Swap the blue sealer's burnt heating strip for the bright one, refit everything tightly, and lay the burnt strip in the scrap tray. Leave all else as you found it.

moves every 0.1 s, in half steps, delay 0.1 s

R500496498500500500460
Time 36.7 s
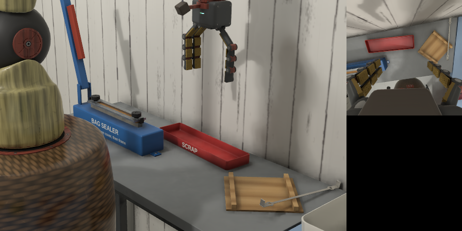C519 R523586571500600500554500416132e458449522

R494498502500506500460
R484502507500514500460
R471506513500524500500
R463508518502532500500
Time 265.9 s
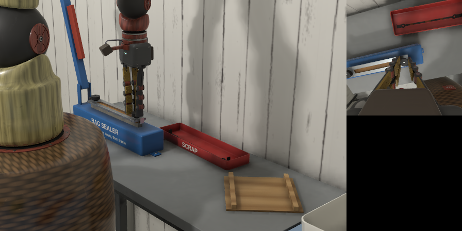C519 R476616601500600500541500409023e450461546

R502496500502610500500
R502496500502586500500
R500496498500558500500
R500496498500480500500
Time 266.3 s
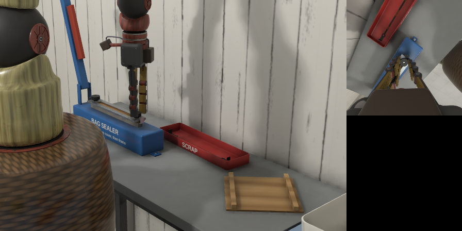C519 R476616601500600500471500404023e450461546

hold
hold
hold
hold
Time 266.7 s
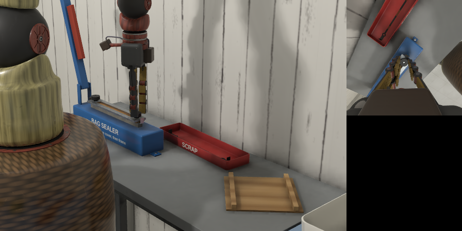C519 R476616601500600500479500402023e450461546

R500496498500538500500
R500496498502570500500
R500496498502560498500
R500496498500526498500
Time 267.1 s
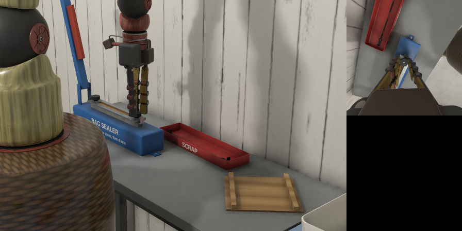C519 R476616601500600500452500412023e450461546

hold
hold
R500496498502530500500
R500496498502552500500
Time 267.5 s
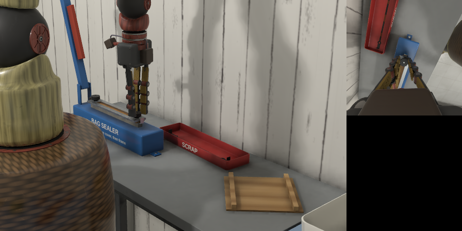C519 R476616601500600500447500415023e450461546

R500496498502544500500
R500496498500520500500
hold
hold
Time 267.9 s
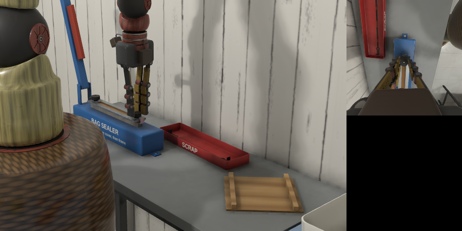C519 R476616601500600500429500430023e450461546

R500496496500502500521
hold
hold
hold
hold
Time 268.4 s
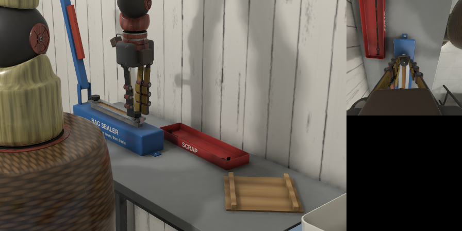C519 R476616601500600500429500430035e450461546

hold
R498496498
R498486498
R500472498
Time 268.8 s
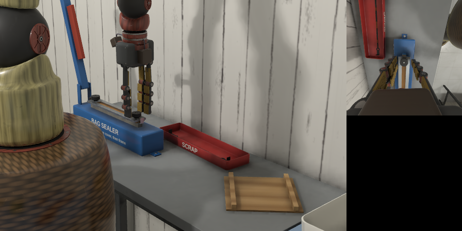C519 R476616601500600500428500430044e450461546

R500448496
R500428496
R500414498
R500416498
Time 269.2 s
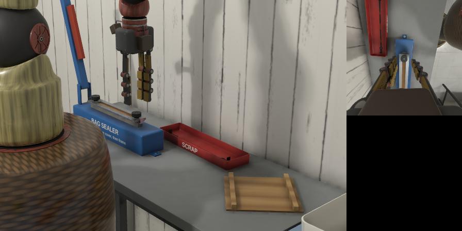C519 R476605601500600500429500430044e447457540

R500436498
R500460498
R500482498
R500492498
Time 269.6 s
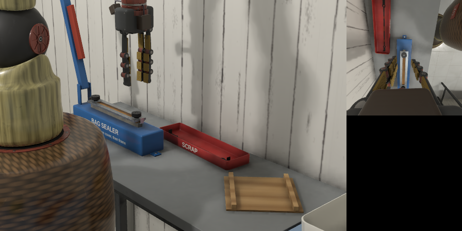C519 R476594601500600500429500430044e444452533

hold
hold
hold
hold
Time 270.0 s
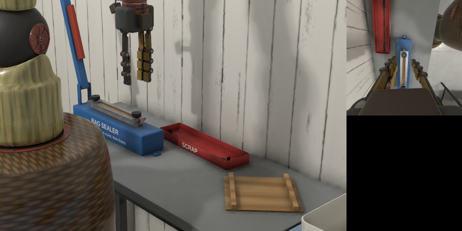C519 R476594601500600500429500430044e444451532

hold
hold
hold
hold
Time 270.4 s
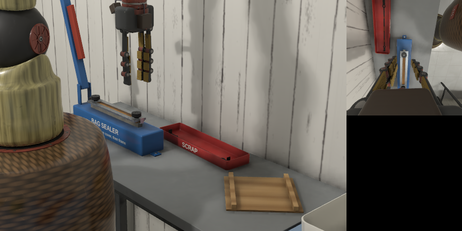C519 R476594601500600500429500430044e444451532

done
